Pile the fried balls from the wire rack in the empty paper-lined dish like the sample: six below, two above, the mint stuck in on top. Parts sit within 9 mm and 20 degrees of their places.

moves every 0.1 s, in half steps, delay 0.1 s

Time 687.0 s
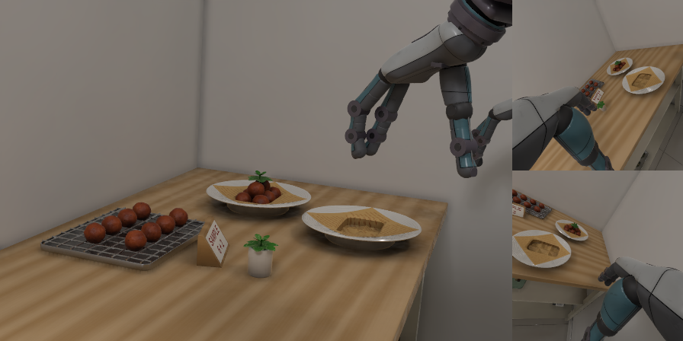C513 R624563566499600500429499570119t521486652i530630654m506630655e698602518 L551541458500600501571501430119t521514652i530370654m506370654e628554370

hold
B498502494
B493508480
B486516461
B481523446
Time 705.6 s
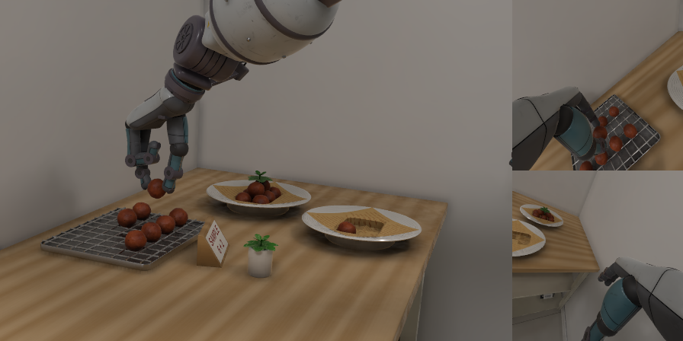C513 R644563570499600500449499586119t521486652i530630654m506630655e703603504 L465571533504600497587495450013t522465653i523418655m509446586e551472438

L611494531496500490500
L613496530495500489500
L613498530495500489500
L611500531495500489500
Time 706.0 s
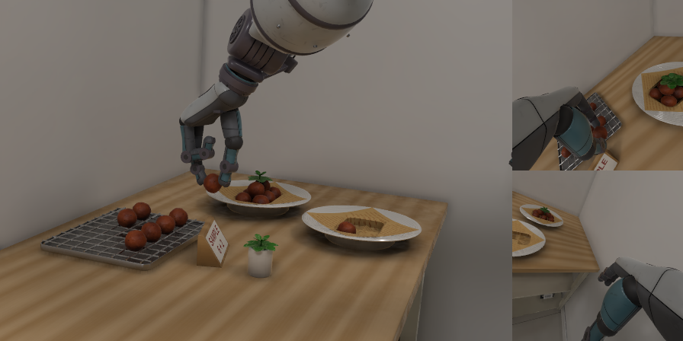C513 R644563570499600500449499586119t521486652i530630654m506630655e703603504 L488570539510599494586489450013t522465653i523418655m509446586e553468434

L611502531494500491500
L611502531494502491500
L611504531496502490500
L611506531495500489500
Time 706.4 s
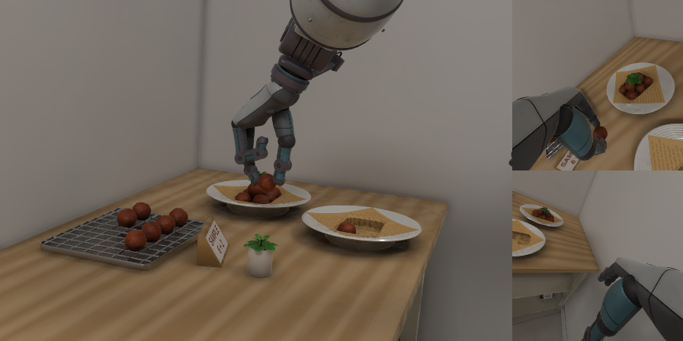C513 R644563570499600500449499586119t521486652i530630654m506630655e703603505 L511570545515598491585482450013t522465653i523419655m509446586e554463435

L611510531495500489500
L611510531494500491500
L610516530494500491500
L607518530496502490500
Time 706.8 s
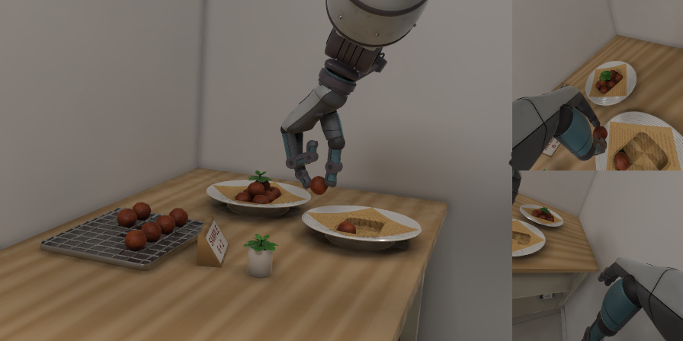C513 R643563570499600500449499586119t521486652i530630654m506630655e703603505 L534571551521597487584476451013t522465653i523418655m509446586e554458443

L593522527496502490500
L576524521496500490500
L555526516496500493500
L535526510497500494500
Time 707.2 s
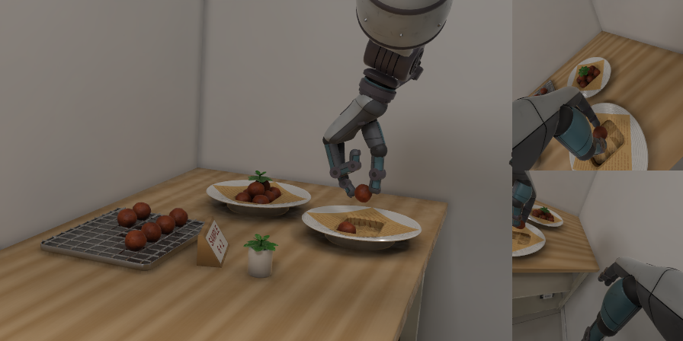C513 R644563570499600500449499586119t521486652i530630654m506630655e703603505 L554575556526595484582469452013t522465653i523419655m509446586e554455453

L518518505499500496500
L507510502
hold
L500502500
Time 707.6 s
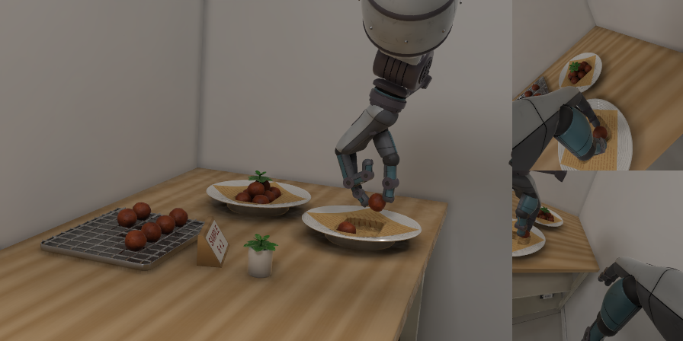C513 R643563570499600500449499586119t521486652i530630654m506630655e703603505 L559579558529594482581466452013t522465653i523419655m509446586e554455458

hold
hold
L499518501
L497534500
L499540499
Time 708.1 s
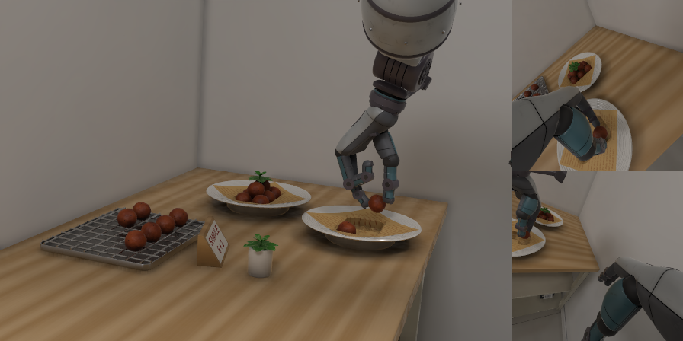C513 R644563570499600500449499586119t521486652i530630654m506630655e703603505 L559581558529594483581466452013t522465653i523419655m509446586e554455459

L499532499500498500500
L500524500
L500516500
L501508501
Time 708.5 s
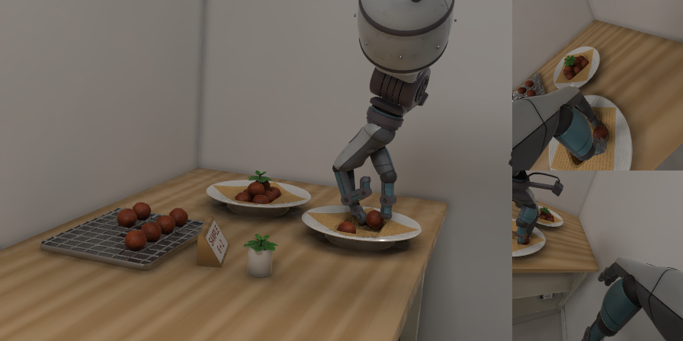C513 R643563570499600500449499586119t521486652i530630654m506630655e703603505 L559588558530594483581466453013t522465653i523419655m509446586e553458462

hold
hold
hold
L500502500t500498500i500501500
Lt500501500i500501500
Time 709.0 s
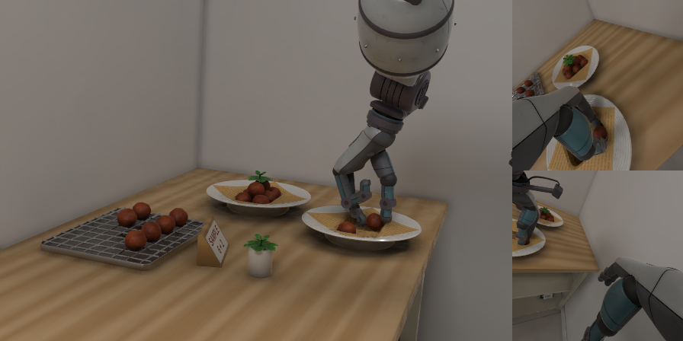C513 R644563570499600500449499586119t521486652i530630654m506630655e703603504 L559589558529594483581466453013t522465653i523419655m509446586e553459463

Li500499500
Lt500501500
L500500500i500498500
L500498500t500501500i499497500
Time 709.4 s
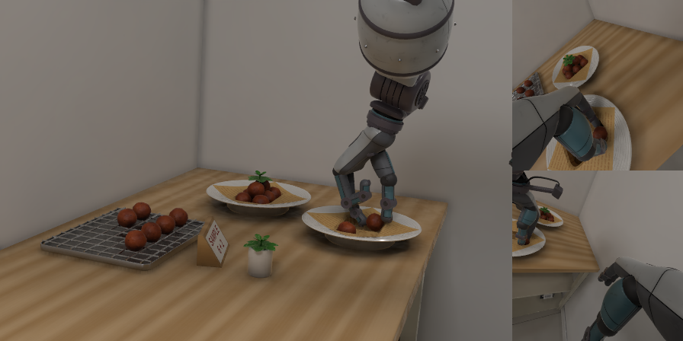C513 R644563570499600500449499586119t521486652i530630654m506630655e703603504 L559589558529594483581466453015t521467654i523418655m509446586e553459463

L500492500t500505500i499494500
L500484500t500508500i499492500m500500503
L500470500t500509500i499492500
L496458499
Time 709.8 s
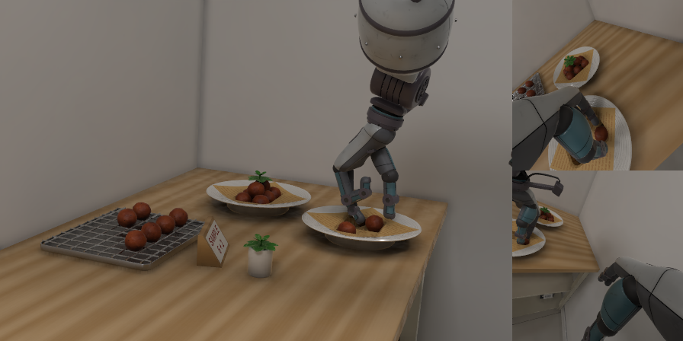C513 R643563570499600500449499586119t521486652i530630654m506630655e703603504 L559587558529594483581466453024t521473654i522411655m509446588e553458462

L476448495m500500503
L452446491501500501500m500500504
L422454486503500503500
L401468482503500506500
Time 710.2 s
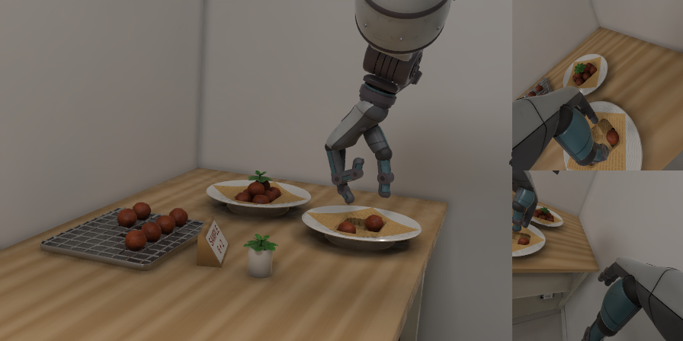C513 R644563570499600500449499586119t521486652i530630654m506630655e703603504 L553576557529594484582467452030t521477654i522407655m509446592e554455455

L389480480504500507500
L386486480504500510500
L389488480504500510500
L390492479504500510500
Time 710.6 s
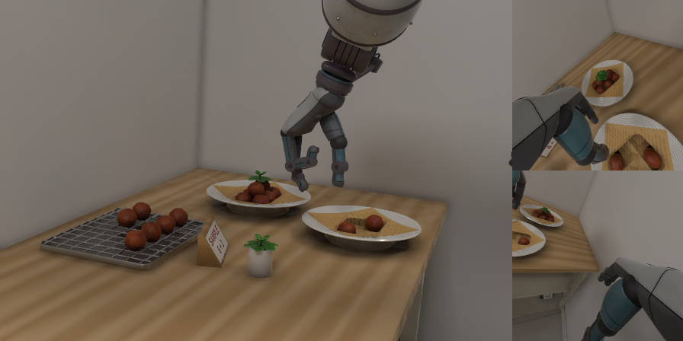C513 R643563570499600500449499586119t521486652i530630654m506630655e703603504 L530572553524596486583473452031t521477654i522407655m509446593e554458446

L389494480506500509500
L387498479506500509500
L389500480505500511500
L389500480505500511500
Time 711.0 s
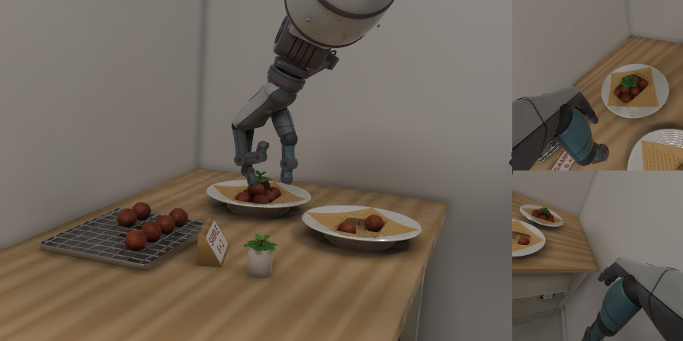C513 R644563570499600500449499586119t521486652i530630654m506630655e703603504 L506571549519598490584479451031t521477654i522407655m509446593e553462442

L389500480504498510500
L389504480504498510500
L389506480505500511500
L389510480507500510500
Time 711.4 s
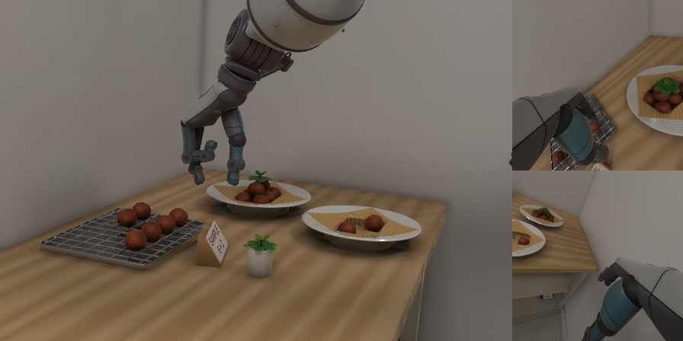C513 R644563570499600500449499586119t521486652i530630654m506630655e703603504 L483571545512599493586486451031t521477654i522407655m509446593e551466444

L389512480507500510500
L391516480504500510500
L404518484504500510500
L421520488505500511500
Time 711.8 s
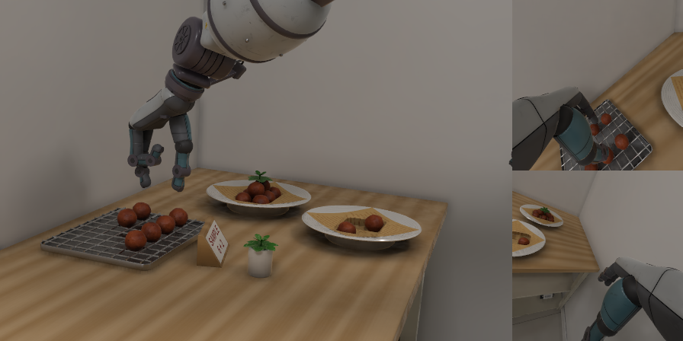C513 R644563570499600500449499586119t521486652i530630654m506630655e703603504 L460574540507600496586492450031t521477654i522407655m509446593e549473449

L442522492507500510500
L462522495506500509500
L482518498
L493512501
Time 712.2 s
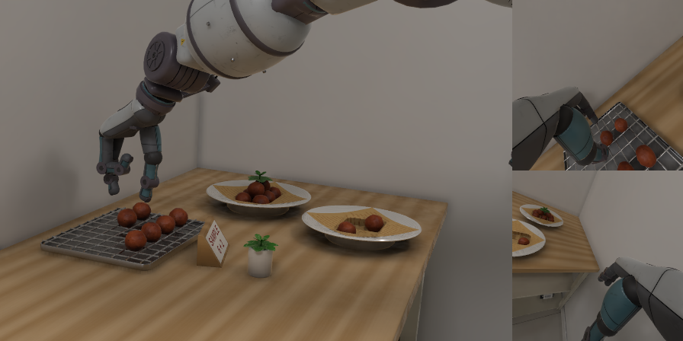C513 R643563570499600500449499586119t521486652i530630654m506630655e703603504 L448578539501600500587499450031t521477654i522407655m509446593e548479454

hold
L500502500
hold
hold
L500520500t500495500i500504500
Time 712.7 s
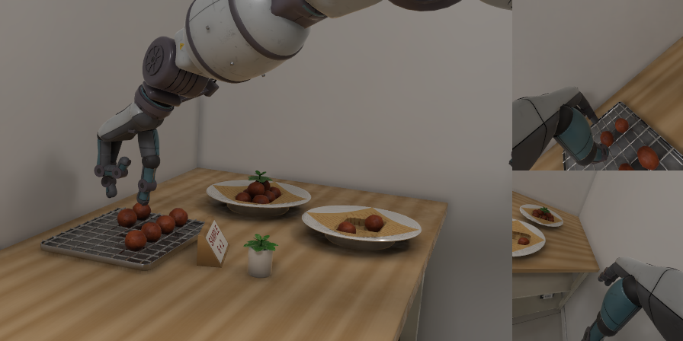C513 R644563570499600500449499586119t521486652i530630654m506630655e703603504 L448579539500600500587500450031t521477654i522407655m509446593e548480454

L499536501t500494500i501506500
L499542501t500494500i501506500
L499532501t500495500i501506500
L500522500t500495500i500506500
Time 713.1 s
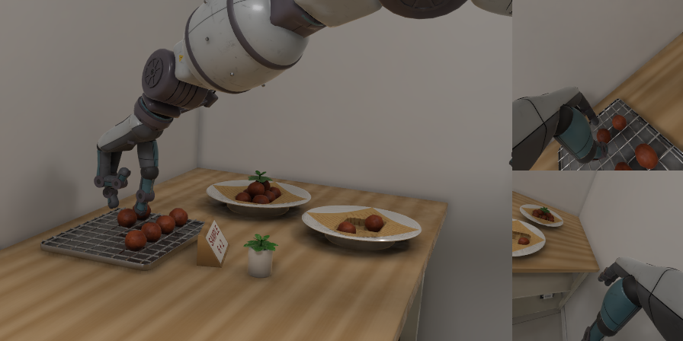C513 R644563570499600500449499586119t521486652i530630654m506630655e703603504 L448585539501600500587499450023t521472654i522412655m509446593e548483456

L501514501t500495500i500505500
Lt500495500i501506500
Lt500500499i500503500
L500502500t501496499i501504499m500500499
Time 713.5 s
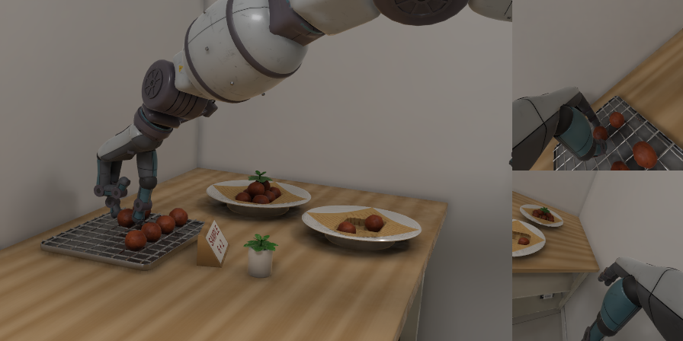C513 R644563570499600500449499586119t521486652i530630654m506630655e703603504 L448588539500600500587500450016t521467654i523418655m509446593e547484457

Lm500500496
Lt501494499i501504499
Lt501495499m500500496
Lm500500496
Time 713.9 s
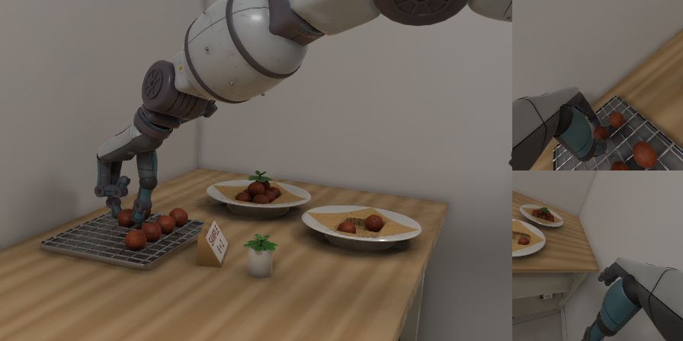C513 R643563570499600500449499586119t521486652i530630654m506630655e703603504 L448588539500600500587500450014t521467653i523419655m509446590e547484457

Li500504499
L500498500
L500486500
L500472500
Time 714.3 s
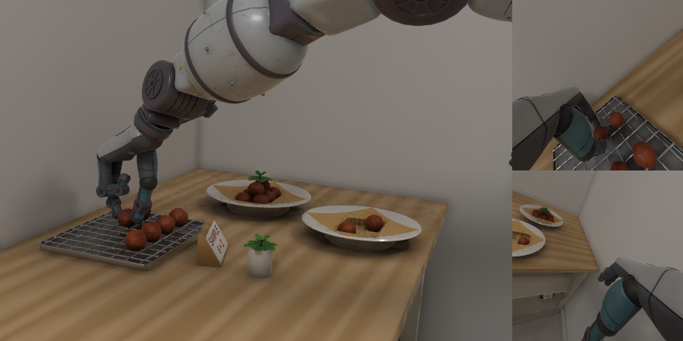C513 R644563570499600500449499586119t521486652i530630654m506630655e703603504 L448588539500600500587500450013t522466653i523419655m509445586e547484457

L504452501501502501500
L517438503503506503500
L551438509504510504500
L583450514504514504500
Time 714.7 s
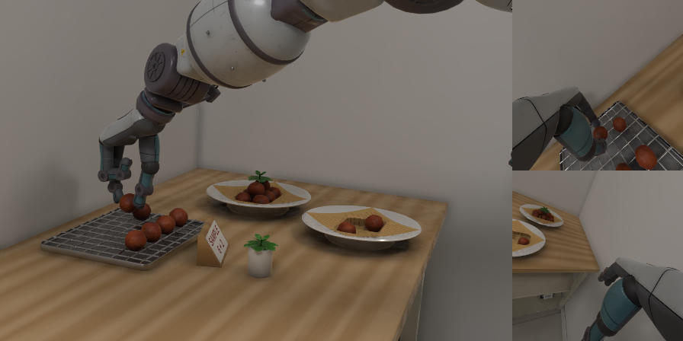C513 R643563570499600500449499586119t521486652i530630654m506630655e703603504 L449579540499600501586501448013t522466653i523419655m509446586e548480453

L604466518507518504500
L611478520507518504500
L614488520507520504500
L613492521507520504500
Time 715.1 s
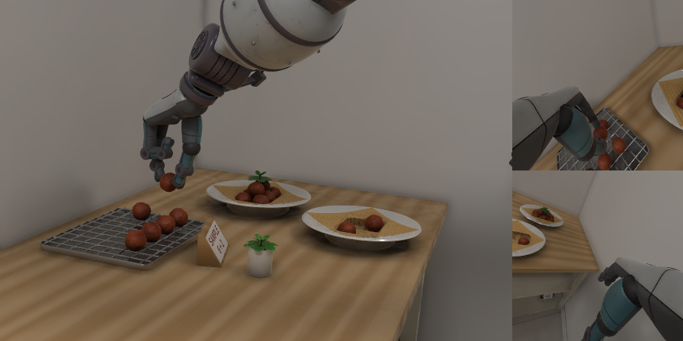C513 R644563570499600500449499586119t521486652i530630654m506630655e703603504 L468571543495600506579507439013t522466653i523419655m509446586e551473437

L613494521507520504500
L614496523508520503500
L616500521508520503500
L613502521508520506500
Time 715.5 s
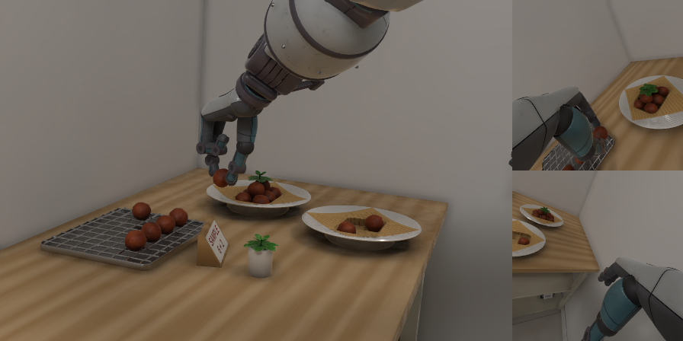C513 R644563570499600500449499586119t521486652i530630654m506630655e703603504 L491569548492599512569514429013t522466653i523419655m509446586e553478423

L613504521508520506500
L613506521507520504500
L613508521507520504500
L610510521508520503500
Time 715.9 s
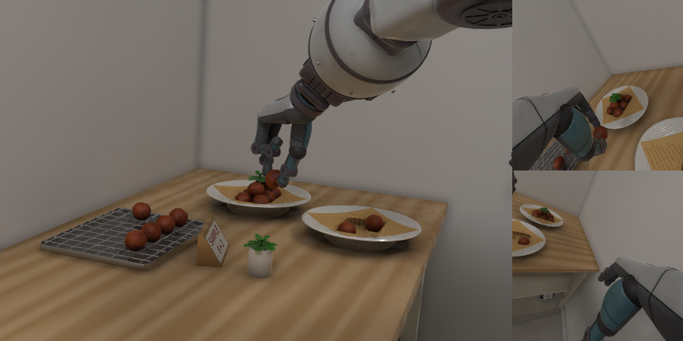C513 R644563570499600500449499586119t521486652i530630654m506630655e703603504 L515570552489598518558521421013t522466653i523419655m509446586e555487414

L610514521508520503500
L609518520507520504500
L596522518508520506500
L579524515508520506500
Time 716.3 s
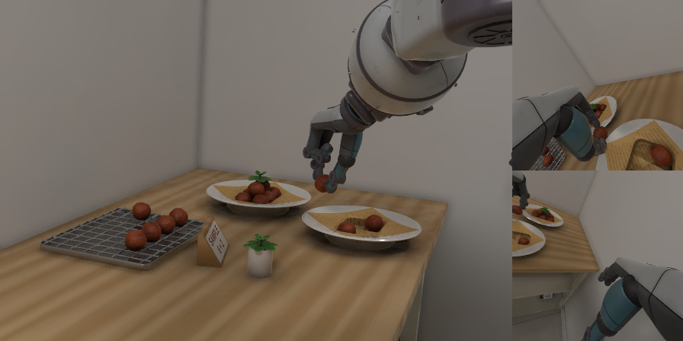C513 R644563570499600500449499586119t521486652i530630654m506630655e703603505 L538572557488596525546528415013t522466653i523419655m509446586e556490412

L556526509507518504500
L537526506506514503500
L518520505504508501500
L507512502503506500500
